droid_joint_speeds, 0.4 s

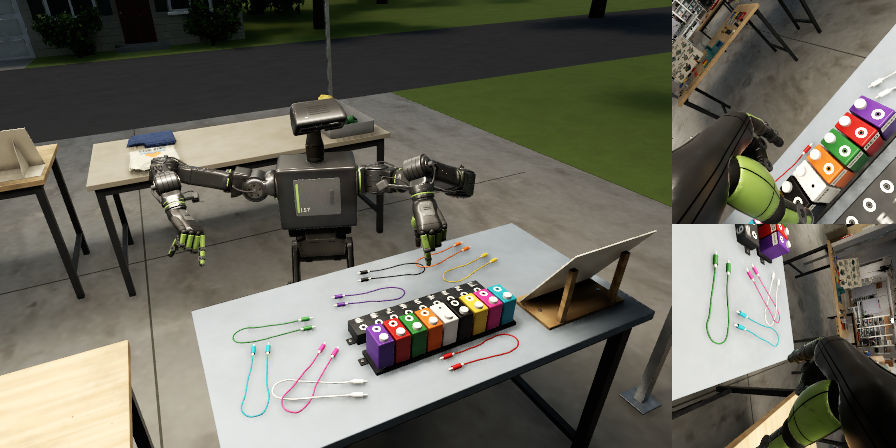R joints 3 104 15 111 112 -55 -46, 449 -377 242, 42 -24 -87, 50 87 0, 72, tips 15 -12 123, 15 106 124, 6 43 74, -10 40 66, -21 39 60. L joints 105 52 -73 95 73 -94 43, 538 280 276, 0 5 -100, -100 -9 0, 52, tips 15 -1 126, 15 -92 125, 6 -43 74, -10 -40 66, -21 -39 60. Torso joints 358. Base. Camera 1542 29 935, -87 2 -49, 4 100 -4

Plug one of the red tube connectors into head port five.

[0.01, -0.01, -0.01, 0.01, -0.01, 0.00, 0.00, 0.25, 0.000, 0.000, 0.000, 0.000, 0.000, 0.000, 0.000, 0.000, 0.000, 0.000, 0.000, 0.000, 0.000, 0.000, 0.000, -0.16, -0.23, -0.22, -0.66, -0.34, 0.27, -0.14, 0.70, 0.000, -0.030, 0.000, 0.000, 0.042, 0.000, 0.000, 0.000, 0.000, 0.000, 0.000, 0.000, 0.000, 0.000, 0.000, 0.003, 0.000, 0.000, 0.000]
